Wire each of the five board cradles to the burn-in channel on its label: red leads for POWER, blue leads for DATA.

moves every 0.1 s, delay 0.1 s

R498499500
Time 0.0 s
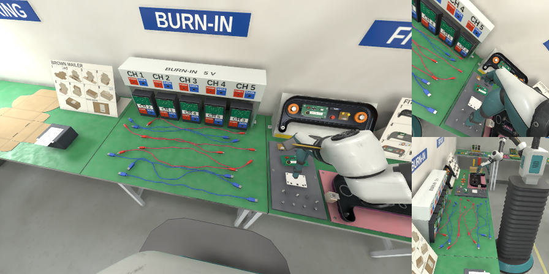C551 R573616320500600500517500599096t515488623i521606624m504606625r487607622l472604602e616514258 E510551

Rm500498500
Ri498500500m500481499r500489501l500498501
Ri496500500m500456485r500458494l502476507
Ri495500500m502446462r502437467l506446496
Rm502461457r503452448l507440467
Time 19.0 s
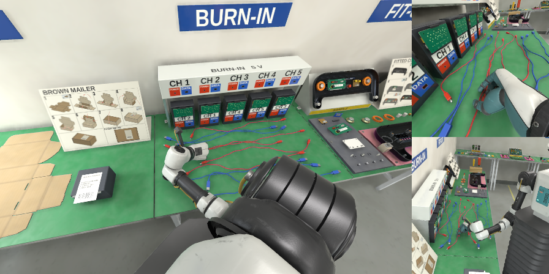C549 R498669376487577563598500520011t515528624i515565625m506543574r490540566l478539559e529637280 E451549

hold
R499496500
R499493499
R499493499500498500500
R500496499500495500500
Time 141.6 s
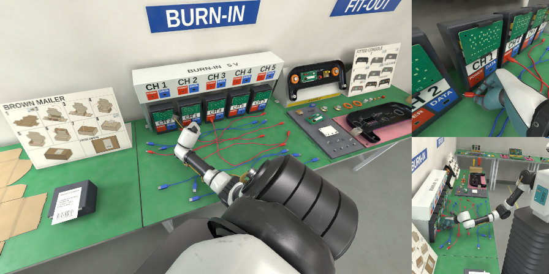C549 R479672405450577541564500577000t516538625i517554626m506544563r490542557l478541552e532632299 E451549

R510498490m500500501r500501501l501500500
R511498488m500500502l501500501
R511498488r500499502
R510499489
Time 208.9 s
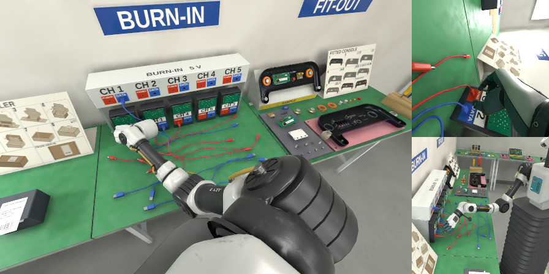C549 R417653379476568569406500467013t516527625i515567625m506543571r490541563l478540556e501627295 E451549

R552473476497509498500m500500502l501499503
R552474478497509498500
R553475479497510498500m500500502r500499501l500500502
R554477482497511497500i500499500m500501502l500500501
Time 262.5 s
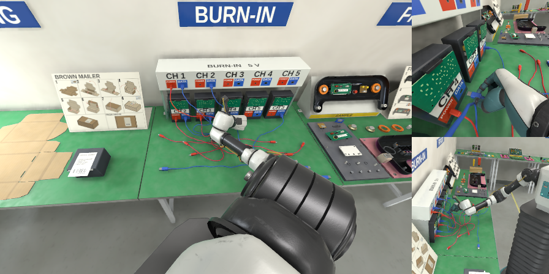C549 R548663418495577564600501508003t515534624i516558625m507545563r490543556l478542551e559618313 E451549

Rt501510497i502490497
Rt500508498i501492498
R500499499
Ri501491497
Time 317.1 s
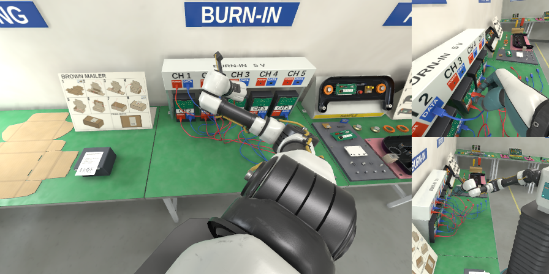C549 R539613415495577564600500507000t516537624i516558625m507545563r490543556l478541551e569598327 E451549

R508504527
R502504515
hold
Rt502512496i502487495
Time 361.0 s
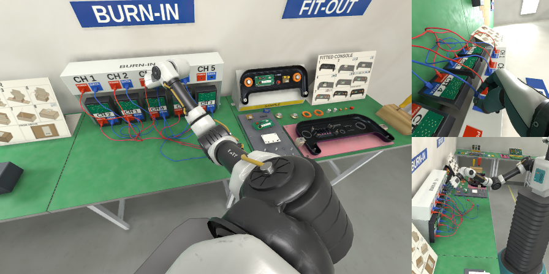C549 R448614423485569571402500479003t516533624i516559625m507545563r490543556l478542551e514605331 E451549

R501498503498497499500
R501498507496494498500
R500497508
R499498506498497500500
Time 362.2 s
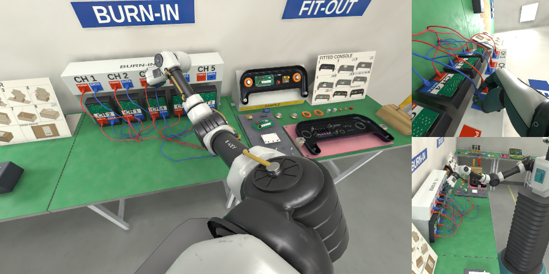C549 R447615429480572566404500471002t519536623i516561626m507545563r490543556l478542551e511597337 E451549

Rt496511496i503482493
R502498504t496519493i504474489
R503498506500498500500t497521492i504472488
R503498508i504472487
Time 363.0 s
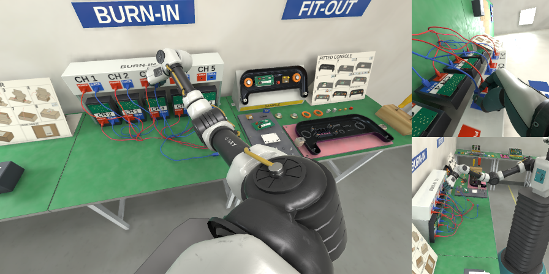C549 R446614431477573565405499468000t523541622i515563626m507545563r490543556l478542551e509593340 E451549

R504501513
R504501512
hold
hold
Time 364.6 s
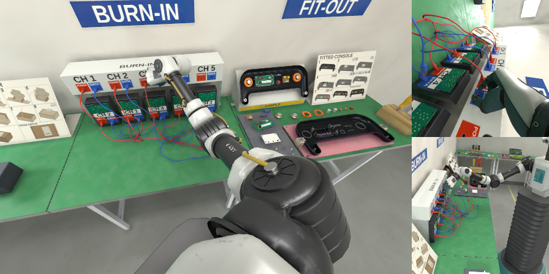C549 R447614431482563576403501477007t521534623i515569626m507544567r490541558l478540553e513602333 E451549

R500500497516503504500t495494502i500498500l501498504
Rt497496501r500498503l501498503
R500498498505501501500m500500502r500498504l501499503
Rm500500502
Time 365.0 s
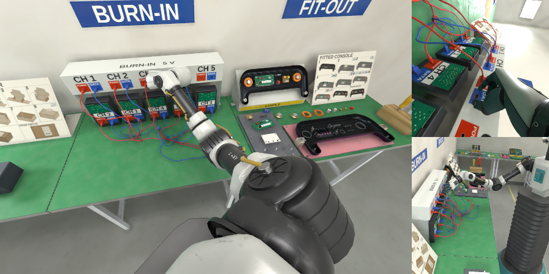C549 R447614431482550585402500480012t516528624i515567626m507544571r490539564l479538558e516608329 E451549

R500499498m500500502r500500502
Rm500500502r500501501l500501501
Rr500501501
hold
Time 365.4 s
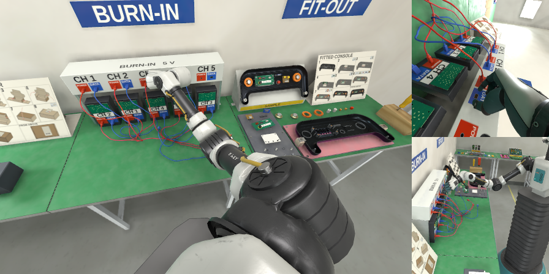C549 R447614430482550585402500480012t516528624i515567626m507544573r490540566l479539559e516608329 E451549

R501498497
hold
hold
hold
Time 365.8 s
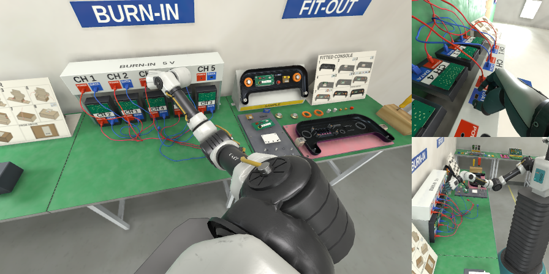C549 R447614430483550585402500480012t516528624i515567626m507544574r490540566l479539559e516609329 E451549

R502492488t499498500i500501500
R504487477
R507483462498500500500
R508483452496500499500
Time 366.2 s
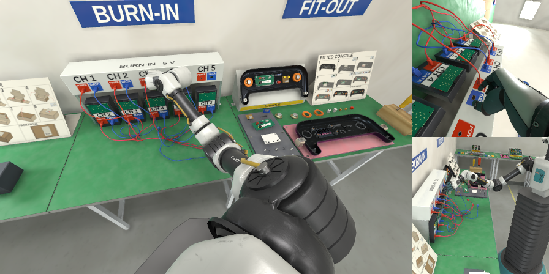C549 R449611423483550585402500480015t515526624i515568626m507544574r490540566l479539559e521612326 E451549

R507490442495500499500
R506500438494500499500
R505514437493500499500
R503524441493500499500
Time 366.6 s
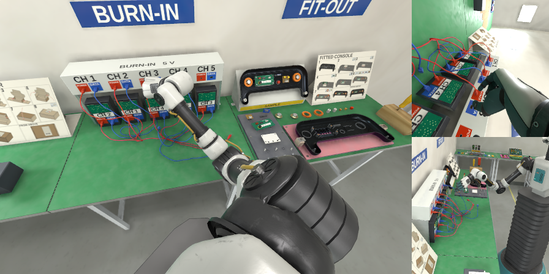C549 R452611400483557581402500480015t515526624i515568626m507544574r490540566l479539559e528621317 E451549

R501536447493500498500
R500543453493500498500
R500551460492500498500
R499554468493500499500
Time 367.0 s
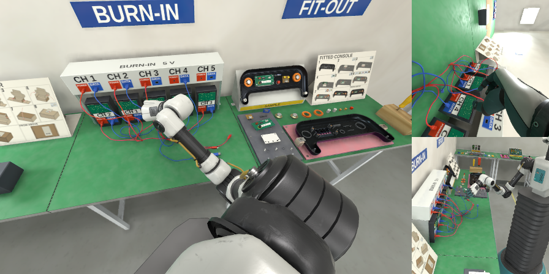C549 R452628381485565575402500480015t515526624i515568626m507544574r490540566l479539559e530631301 E451549

R498553477494500499500
R498548484496500499500
R498537491
R499527495499500500500
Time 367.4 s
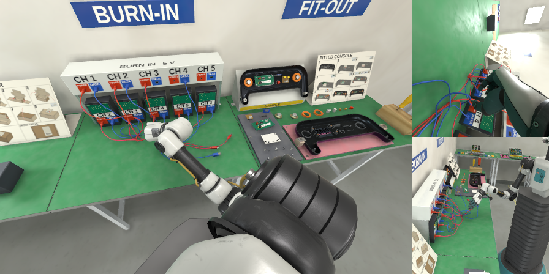C549 R452648374486569571402500480015t515526624i515568626m507544574r490540566l479539559e531635290 E451549

R499513498
hold
hold
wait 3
R499498500
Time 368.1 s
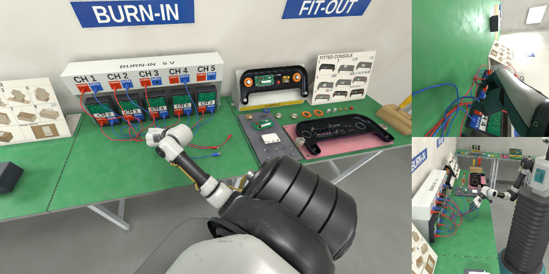C549 R451651374485570570402500480015t515526624i515568626m507544574r490540566l479539559e531635289 E451549

hold
R499499500
hold
hold
hold
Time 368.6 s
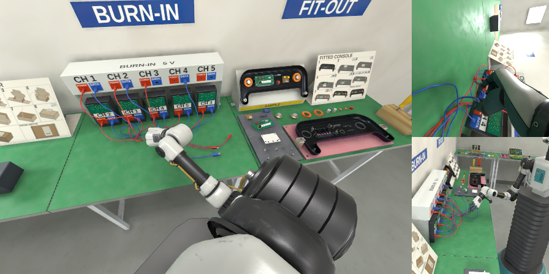C549 R451651374485570570402500480015t515526624i515568626m507544574r490540566l479539559e531635289 E451549

R499498503t500503499i500497499
R498499507t501509498i501491498m500500499r500500498l500500499
R497500513t500503499i500497499m499500500r500500499l500499500
R497501516t501507499i501494499m500500499r500500499l500500499
R497500517t501511497i501489497m500500497r500500497l501500497
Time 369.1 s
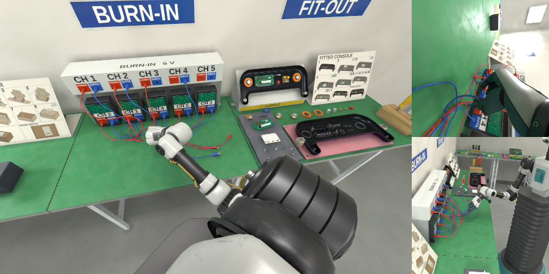C549 R450652378485569570402500480007t515531623i516562624m506544573r490540565l479539559e530634293 E451549

R497500516t501513496i502488496
R497500512t499493502i499507502m500500502r500500502l500500502
R498499508t498489503i498511503r500500502l500500503
R499499504t499489503i498511503r500500502l500500502
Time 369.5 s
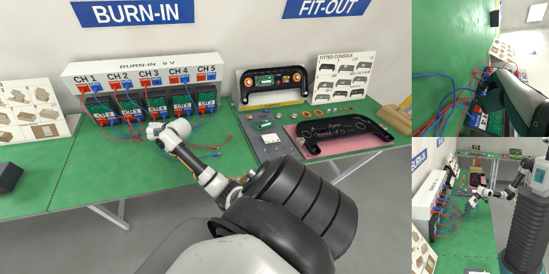C549 R449652384485569570402500480002t516535623i516559624m506544573r490540564l479539558e529632297 E451549

Rt500496501i499503501r500500501l500500501
Rt501500500
Rt500501500
hold
R499497498t500505500i501493500
R499496498
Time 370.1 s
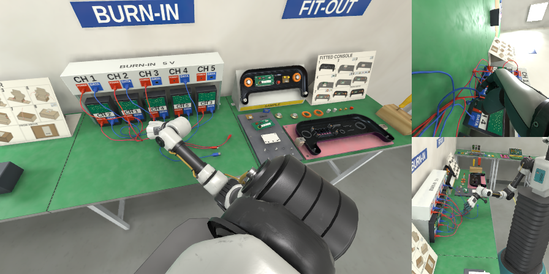C549 R449653385485569570402500480010t515529625i515565626m507544574r490540566l479539560e528632298 E451549

R500495499t500505500i501493500
Rt500505500i501493500
R500498499t500505500i501493500
Rt500505500i501492499
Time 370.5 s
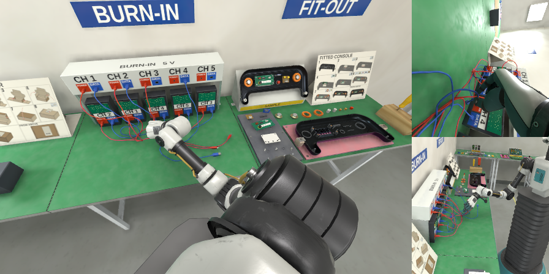C549 R449652385485570570402500480000t515536625i516556626m506544574r490540566l479539560e529632298 E451549

Rt500505500i501493498
Rt500506499
Rt500507499
Rt500505499i501495499
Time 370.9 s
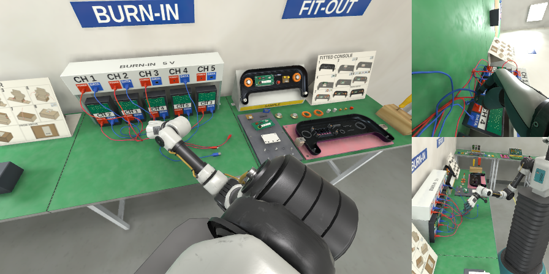C549 R449652384485569570402500480000t515539625i517554626m506544574r490540566l479539560e528632298 E451549

Rt500509497i501490497m500500499r500500499l500500499
R500498499t501511496i502487496m500500497r500500497l501500497
R500495498
R500492497m500500497r500500497l501501497
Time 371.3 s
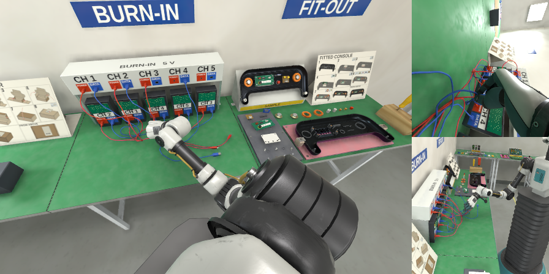C549 R449652384485570570402500480000t516539625i517552626m506544572r490540564l479539558e528632298 E451549

R501489496t500511496m500500497r500500497
R502487495m500500497r500500497l500500498
R503485493m500500497r500500497l500500498
R504484492m500500497l500500498
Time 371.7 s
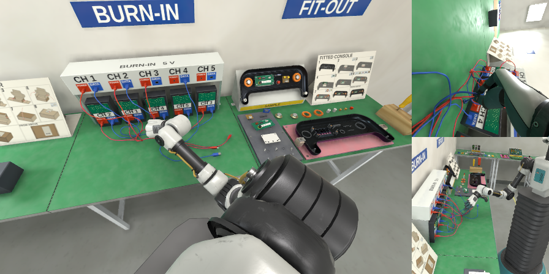C549 R450648383485570570402500480000t516539625i517552626m507544568r490540560l479540555e529632298 E451549

R505483491m500500497r500501497l500501498
R506484491m500500497l500501498
R507485491m500500497
R506486492m500501498r499501499l500501499
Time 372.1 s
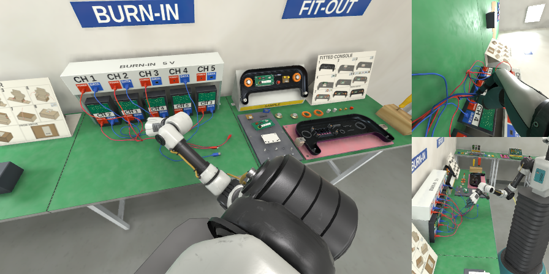C549 R452642380485569570402500480000t516539625i517552626m507544564r490541557l479541552e532632297 E451549

R505488493l500501499
R504491494r500502499
R502495495
hold
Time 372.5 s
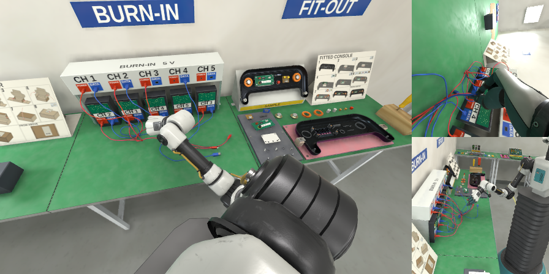C549 R454639378485569570402500480000t516539625i517552626m507545563r490542556l478542551e534632297 E451549

hold
hold
R501495499
R503492498
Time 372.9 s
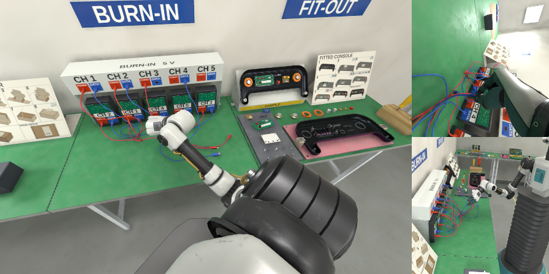C549 R454639378485570570402500480000t516539625i517552626m507545563r490543556l478542551e534632297 E451549

R505487496
R507485493
R507483490
R507484487
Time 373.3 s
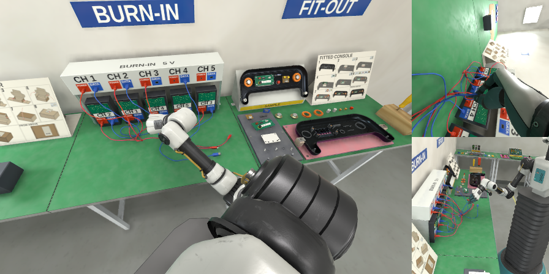C549 R456634376485569570402500480000t516539625i517552626m507545563r490543556l478542551e537632298 E451549

R505485484
R504487481
R502489479
R500492478
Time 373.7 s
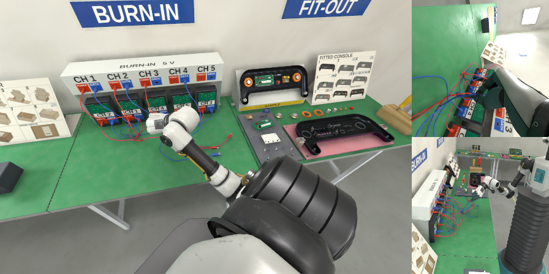C549 R458629370485569571402500480000t516539625i517552626m507545563r490543556l478542551e537633295 E451549

R499495479
R498496481
R498497485
R498498489
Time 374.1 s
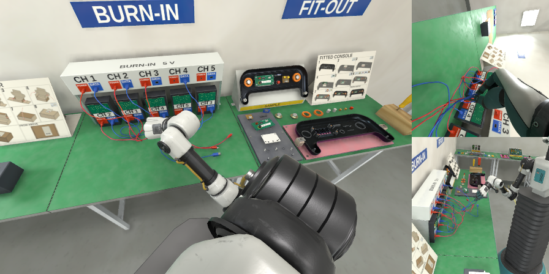C549 R458627362485569570402500480000t516539625i517552626m507545563r490543556l478542551e533635288 E451549

R499499493
hold
hold
hold
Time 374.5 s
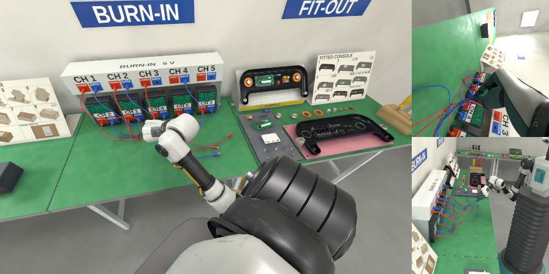C549 R458627360485569570402500480000t516539625i517552626m507545563r490543556l478542551e532636286 E451549

hold
R500500495
R500502491
R498506486
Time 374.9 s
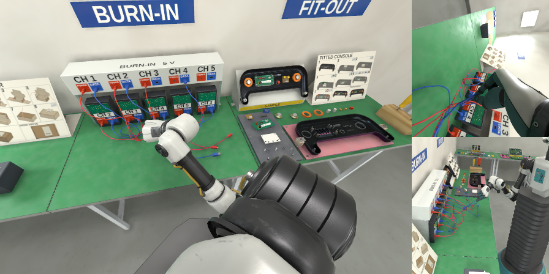C549 R458628360485570570402500480000t516539625i517552626m507545563r490543556l478542551e532636284 E451549

R496509484500499500500
R494513485500494500500
R493515487500488499500
R493516491500483499500
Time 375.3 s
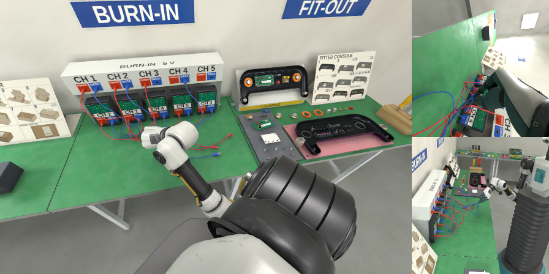C549 R456632354482569570403500475000t516539625i517552626m507545563r490543556l478542551e532637278 E451549

R492515494500481500500
R493516496500481500500
R493515497500481500500
R493516497499481500500
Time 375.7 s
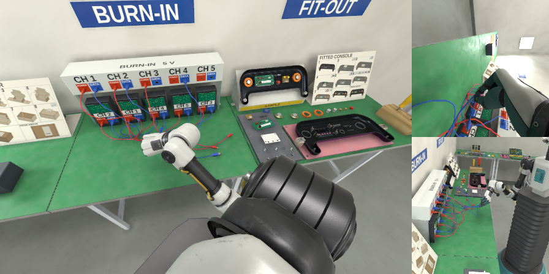C549 R453639352466569563412501452000t516539625i517552626m507545563r490543556l478542551e542635286 E451549

R493516498499481500500
R493517499500482501500
R494519499500484501500
R495522498500490500500
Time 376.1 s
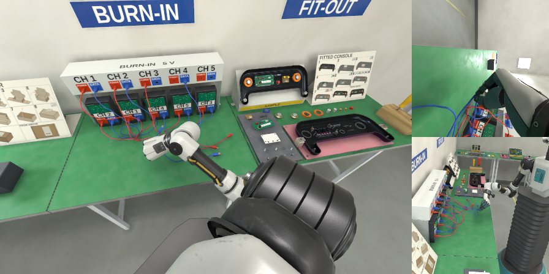C549 R450646351451569553427500431000t516539625i517552626m507545563r490543556l478542551e547632295 E451549

R496524498
R497526497
R499526496
R502524496
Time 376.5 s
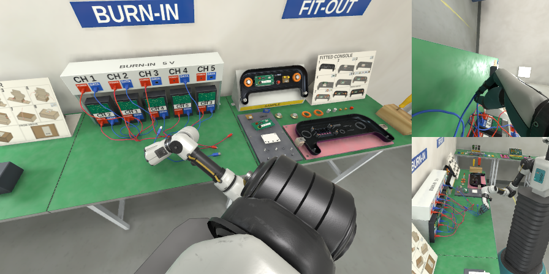C549 R448657351448570549431500427000t516539625i517552626m507545563r490543556l478542551e545633292 E451549

R504520495
R504515496
R503510497
R501506498
